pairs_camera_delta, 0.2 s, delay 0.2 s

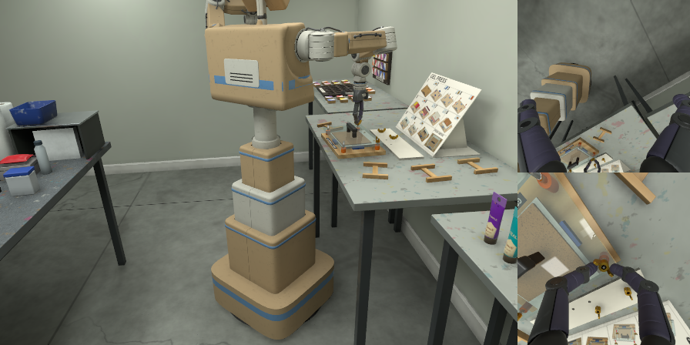R 472 -249 1787, 5 92 39, 53 -36 77, 18, tips 0 -18 146, 0 17 146. L -29 -605 2102, 6 92 40, 54 -36 76, 126, tips 0 101 127, 0 -103 129. Base. Camera 1412, -6 -92 -40

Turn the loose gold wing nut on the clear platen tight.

R: position x=-1 y=-17 z=-7 rotation rx=-1.5 ry=-35.7 rz=-15.2 grip=+2 thumb thumb_x=+0 thumb_y=-1 thumb_z=+0 index index_x=+0 index_y=+1 index_z=+1 | L: position x=+0 y=+0 z=+0 thumb thumb_x=+0 thumb_y=+1 thumb_z=-1 index index_x=+0 index_y=+0 index_z=+0 | base forward=+0 left=+0 turn_left=+0.0
